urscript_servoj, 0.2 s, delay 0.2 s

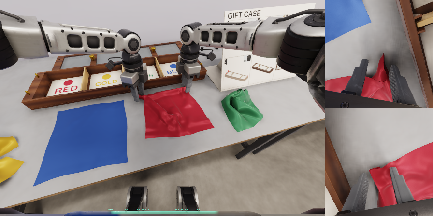R joints 92 12 -110 56 107 -81 -64, 539 -104 25, -13 -3 -99, -96 -25 14, 36. L joints 95 21 -111 77 106 -75 -58, 485 97 24, -13 -3 -99, 93 -34 -12, 35. Torso joints 327. Base. Head 0 52. Camera 116 0 413, 61 0 -79, 0 -100 0
servoj([1.6056, 0.2180, -1.9280, 0.9831, 1.8633, -1.4213, -1.1127]) # right
rq_move(172) # right
servoj([1.6526, 0.3723, -1.9413, 1.3466, 1.8577, -1.3147, -1.0185]) # left
rq_move(173) # left
set_torso([0.327])
set_base([0.000, 0.000, 0.0000])
set_head([0.0002, 0.9085])

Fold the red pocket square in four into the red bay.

servoj([1.7115, 0.3602, -1.9105, 1.2662, 1.8333, -1.4037, -0.9789]) # right
servoj([1.7692, 0.4216, -1.9510, 1.5323, 1.8526, -1.3090, -0.7913]) # left
set_head([0.0031, 0.9078])
